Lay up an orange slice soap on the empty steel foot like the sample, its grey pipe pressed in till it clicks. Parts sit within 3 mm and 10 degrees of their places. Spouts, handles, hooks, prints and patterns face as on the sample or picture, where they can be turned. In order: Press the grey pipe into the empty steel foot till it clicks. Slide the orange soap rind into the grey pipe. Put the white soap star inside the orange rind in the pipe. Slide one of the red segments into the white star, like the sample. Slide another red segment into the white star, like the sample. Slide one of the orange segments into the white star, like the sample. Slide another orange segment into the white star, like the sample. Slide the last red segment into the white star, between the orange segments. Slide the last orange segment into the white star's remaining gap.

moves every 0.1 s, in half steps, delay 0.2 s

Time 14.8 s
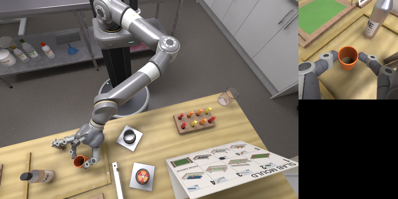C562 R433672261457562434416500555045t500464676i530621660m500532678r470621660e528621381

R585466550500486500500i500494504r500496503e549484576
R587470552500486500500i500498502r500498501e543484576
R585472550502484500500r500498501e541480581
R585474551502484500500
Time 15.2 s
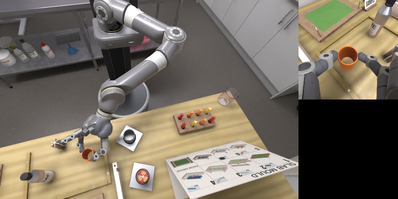C562 R445664268462562431412501548044t500465676i530608670m500532678r470611669e535617391

R587474550500486500500t500508498i500499500r500496502
R587472550500486500500i500497502r500495503
R585474550502486500500i500495503r500494503
R579480547502486500500i500495503r500495503e517484581
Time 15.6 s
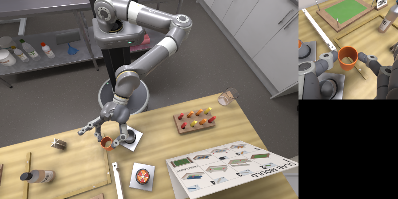C562 R465658280471562427407500538044t500465676i530608670m500532678r470607670e543613410

R561498535500488500500i500498501r500496502
R540512520500492500500i500498501r500496502
R517510509
hold
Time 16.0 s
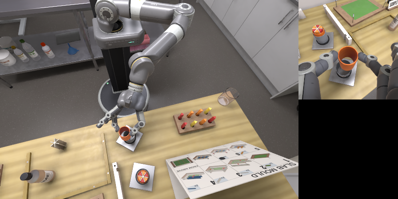C562 R482654290478562424404500528044t500465676i530603673m500532678r470601674e547610427

R500500500i500498501r500497501
hold
R500502500
R500510502i500498501r500498501
R500520502498500500500
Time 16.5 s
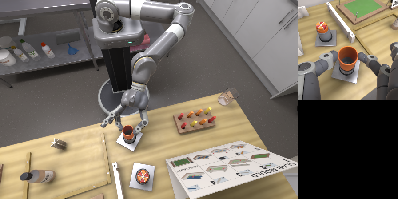C562 R484655291479562424404500527044t500465676i530601674m500532678r470596676e547611429

R500526502
R500530502
R500542500
R500550500
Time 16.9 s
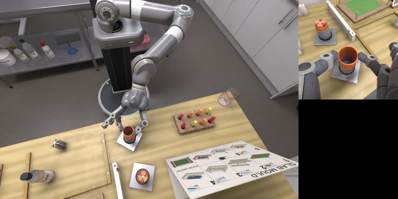C562 R484660291479561424404500527044t500465676i530600675m500532678r470595677e547616430

R500548500
R500540500
R498522500
Re498514500
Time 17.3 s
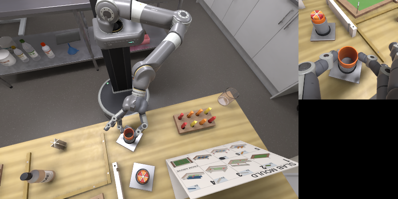C562 R484670291479561424404500527044t500465676i530600675m500532678r470594677e547624430

hold
hold
Rt500506499i500499500m500490498
R500498500t500502499m500497499
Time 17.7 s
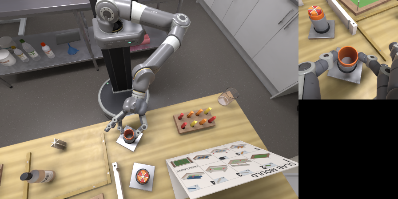C562 R484672291479561424404500527044t500465676i530600675m500532678r470594677e547626430

Rt500499500i500501500m500501500
R500498500t500498500i500501500m500502500
R500496500t500497500m500503500
R500488500t500496500m500504500
R498470500500502500500i500504497r500506497
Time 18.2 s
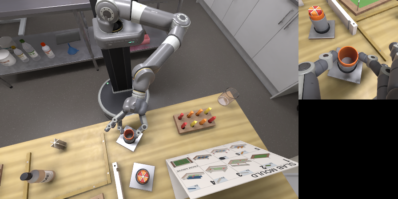C562 R484671291479561424404500527048t500463676i530600675m500534678r470594677e547625430

R490458499500504500500i500513492r500517491
R455466494500508500500i500519487r500520488
R421480487500514500500r500519487
R402492485502516500500i500512490r500514490
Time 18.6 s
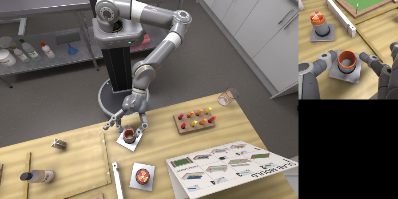C562 R483666291478561424404500528054t500460676i530604672m500537678r470601674e547620429

R400496485502514500500i500508494r500510492
R400498485500514500500r500506495e481510429
R400498485500514500500i500503498
R400498485500514500500i500501499
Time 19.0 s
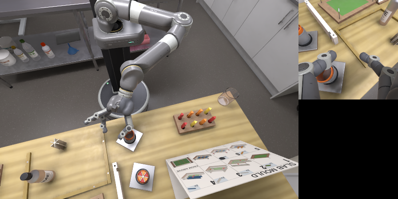C562 R463663288470562427407500538054t500460676i530621659m500538678r470621660e545617416

R400498485500516500500r500501499
R400500487500516500500
R398498487500514500500i500502498e463504427
R400498485500514500500e457510428
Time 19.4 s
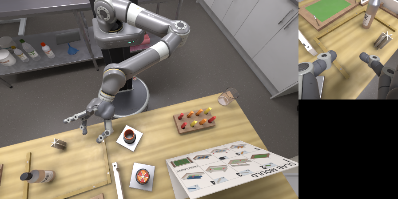C562 R441663285463562431412500548054t500460676i530623658m500538678r470624658e539617400

R400498485500516500500
R402498487500514500500
R409500488500514500500
R429498488500512500500
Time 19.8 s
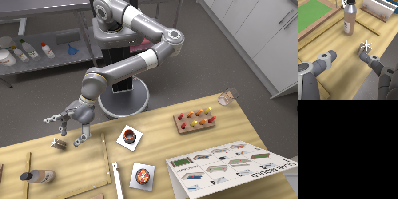C562 R419662281455563436418500558054t500460676i530622659m500538678r470624657e530618383

R451498492
R476498498500504502500
R494500501
hold
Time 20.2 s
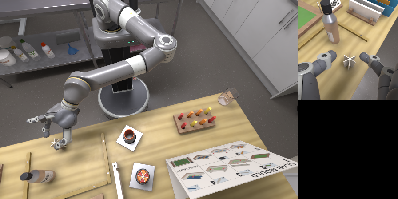C562 R402662279451563440423500564054t500460676i530622659m500538678r470624657e521616372

hold
R498524500t500504500m500495500e498526500
R498546500t500505500
R498550500m500494500
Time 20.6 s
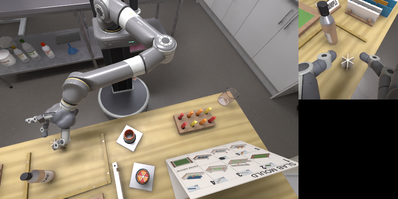C562 R401663279449563441424500565054t500460676i530622659m500538678r470624657e520618372

R500538500t500505500m500494500
R500524500t500505500m500495500
Rt500505500m500495500
R500500500t500505500m500495500
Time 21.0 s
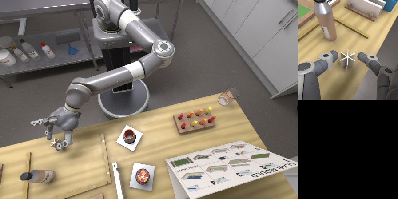C562 R401672279449563441424500565042t500465676i530622659m500530678r470624657e520625372

Rt500505500m500495500
Rt500505500m500495500
Rt500505500m500495500
Rt500505500m500495500
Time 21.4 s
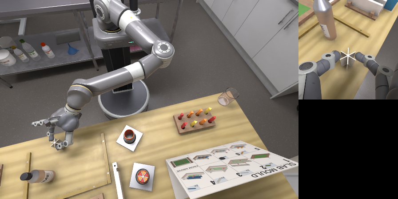C562 R401673279449563441424500565031t500471676i530622659m500525678r470624657e520625372

R502498502t500505500m500494500
R514486503500496500500t500501499i500502498m500496498
R533472505500490500500t500504498i500499500m500492496r500495504
R561468508500484500500t500506498i500495504m500488495r500493506
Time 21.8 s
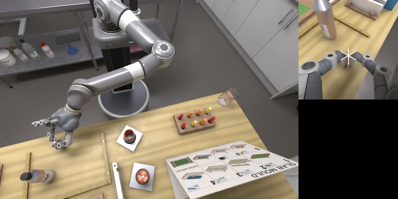C562 R401673279449563441424500565024t500475676i530622659m500522679r470624657e520625372

R583470512500478500500t500507498i500493506r500492506e543488548
R594472516500474500500i500494505r500492506e543490554
R594470516500474500500i500495503r500492506e541486556
R594470514500474498500i500495503r500492505e537484555
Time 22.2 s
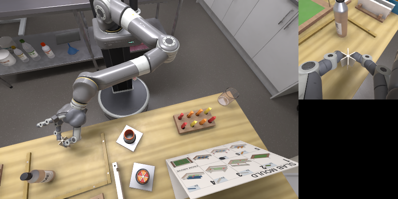C562 R414666281457563435417500555022t500475675i530615666m500520677r470618662e527621380

R594472514500474498500r500492505
R594472514500474500500r500492505
R596472513500474500500i500504497r500492505
R596472513502474500500i500505497r500492505
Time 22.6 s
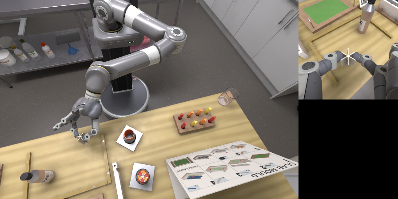C562 R435660284470562428407500538022t500475675i530604673m500520677r470609669e536618392

R593472512502474500500r500491504
R593472512500474498500e521478552
R594472514500474498500
R592474514500474500500
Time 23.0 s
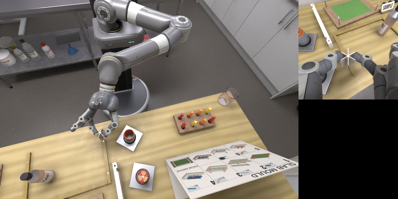C562 R457654287485563424402499519022t500475675i530605672m500520677r470599674e542612405

R585480512500476500500
R565494508502482498500e507494528
R543508504502488498500e506506518
R518510500500494500500
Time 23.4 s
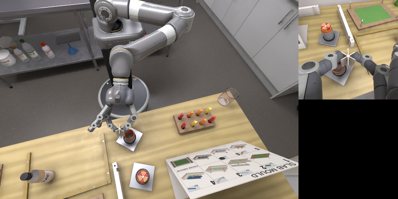C562 R477648290500562422400499500022t500475675i530608670m500520677r470595676e545608416

R504504500
hold
hold
R500500500
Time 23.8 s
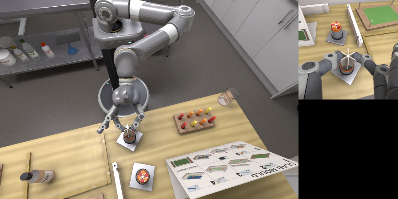C562 R483649291504563422400500495022t500475675i530608670m500520677r470595676e546609419

hold
R500506500502504500500
R500510498502508500500
R502514498502506502500
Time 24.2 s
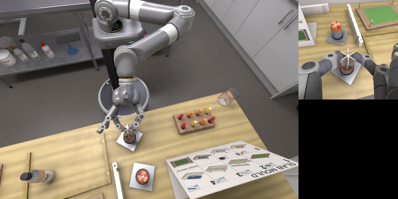C562 R483650291504563422400500495022t500475675i530608670m500520677r470595676e546609419

R500518500
R498530500
R498540500
R500548500
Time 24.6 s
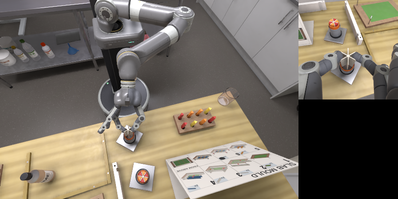C562 R483654290501564423400499499022t500475675i530608670m500520677r470595676e546611420

R500550500
R500546502
R500538502
R500520500
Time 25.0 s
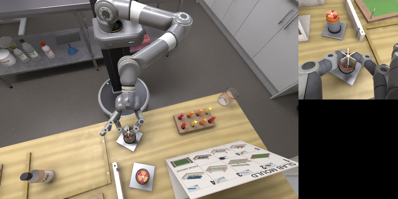C562 R483665290501564423400499499022t500475675i530608670m500520677r470595676e546620420

hold
R500500500
hold
Rt500505499m500492498r500500501
R500498500t500502499m500497499r500500501
Rt500499500m500501500r500499500
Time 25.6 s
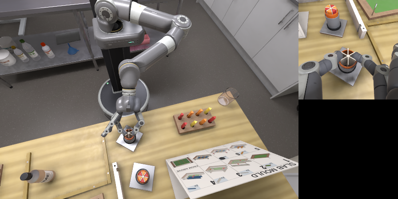C562 R483668290501564423400499499022t500475675i530608670m500520678r470595676e546622420

Rt500497500m500502500r500499500
R500498500t500496500m500503500
R500494500t500495500m500504500
R500488500t500491500i500508494m500511500r500515492
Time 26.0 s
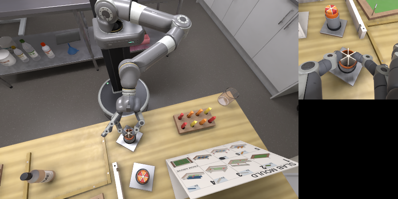C562 R483668290501564423400499498025t500473675i530608670m500522678r470594676e546622420

R500470500t500494500i500507495r500520489e502480500
R506454503500498500500i500513490m500507500e500472500
R538460517500488500500i500510492r500514490e506476526
R571478530500478498500i500509492r500512491
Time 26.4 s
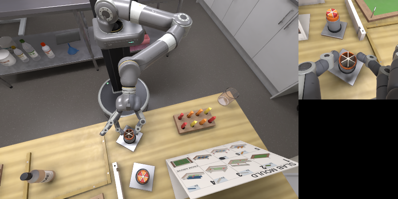C562 R484663291501564423400499498042t500466676i530612667m500531678r470609668e546619420

R588494536500472500500i500506495
R594502536500472500500r500506495
R592504536500472498500e505502552
R592504538500470498500e502504546
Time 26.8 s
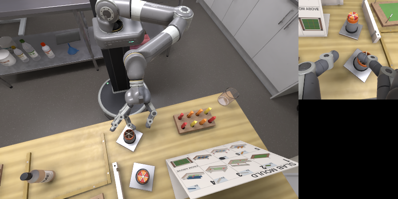C562 R502659298516564425402499479044t500466676i530624658m500533678r470624658e548615432

R592504538500470498500e500506542
R592506536500472498500e500502542
R592508536500470500500
R592506536500470500500
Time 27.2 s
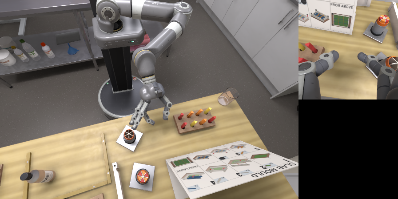C562 R521660305530563429408500461044t500466676i530625657m500533678r470625657e548616440

R591502534500472498500
R585504532500474498500e499502528
R567504528500478498500e497508516
R548502518500484500500
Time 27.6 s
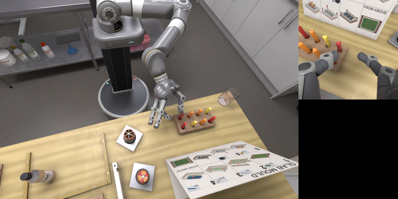C562 R541661313545563436418500442044t500466676i530624657m500533678r470625657e548615448

R523500508500492500500
R504502504
hold
R500500500
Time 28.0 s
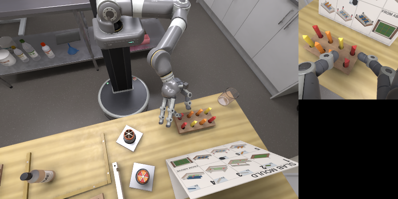C562 R550661317551563441424499434044t500466676i530624657m500533678r470625657e547616451

R500504498t500504500m500496500
R500522498m500495500
R500542500500498498500t500504500
R500546500t500504500m500495500
R498538500t500504500m500495500
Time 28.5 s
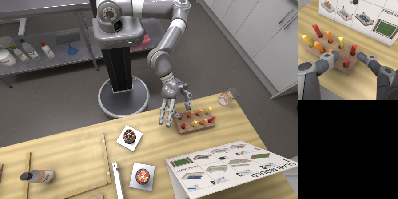C562 R550665317551563441425500434038t500468675i530624657m500529678r470625657e547619451

R500520500t500504500m500495500
R500506500t500504500m500495500
Rt500504500m500495500
Rt500504500m500495500
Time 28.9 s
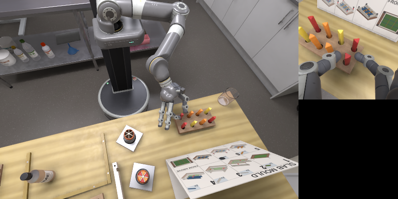C562 R550671317552562441425500434029t500472675i530624657m500524678r470625657e547622450

Rt500504500m500495500
Rt500504500m500495500
Rt500504500m500495500
R500496500t500504500m500495500
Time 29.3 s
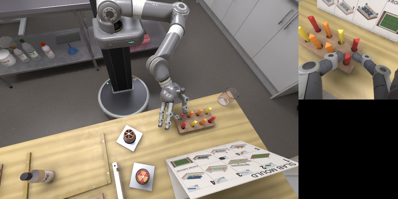C562 R550672317552562441425500434019t500476675i530624657m500519678r470625657e547622450

R500476500t500501500m500499500e500492498
R496452498500502500500t500501499m500496498r500499501
R484434495500510502500t500504498i500497503m500491496r500494505
R469426491500518502500t500506498i500492506m500488495r500493506
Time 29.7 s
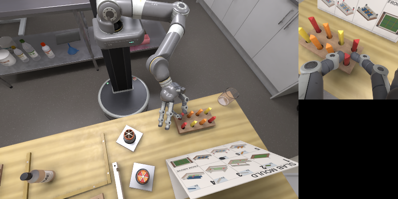C562 R550669317552562441425500434013t500479676i530624657m500516679r470625657e547621450

R442444483500522500500i500492506r500492506e502468496
R417466473500524500500t500507498i500492506r500492506
R407478468500524500500i500492506r500492506
R407482468500524500500i500492505r500492505e503490464
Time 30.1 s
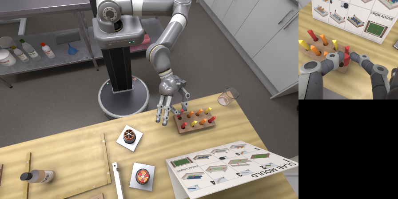C562 R540655314543562435417500445011t500479675i530617663m500514677r470617663e547611450

R407484468500524500500i500492505r500492505e502496458
R407484468500526500500i500492505r500492505e500494456
R407482468500526500500i500492505r500492505e500494456
R405482471500524500500i500492505r500492505
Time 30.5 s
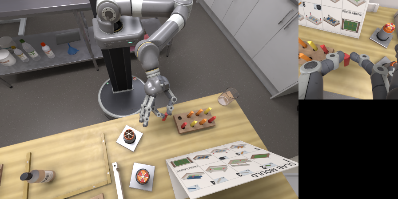C562 R522651308532563429409500459011t500480675i530608669m500514677r470608669e548609443

R405482471500524502500i500493504r500492504
R407484468500524502500
R411486470498524500500
R415490472498522500500r500498501e493506448
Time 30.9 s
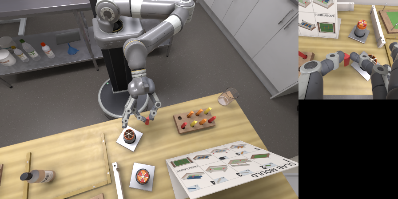C562 R501647301519563424403500476011t500480675i530599675m500514677r470599675e547606432

R436504480500518500500
R461514486500512500500
R483512493
hold
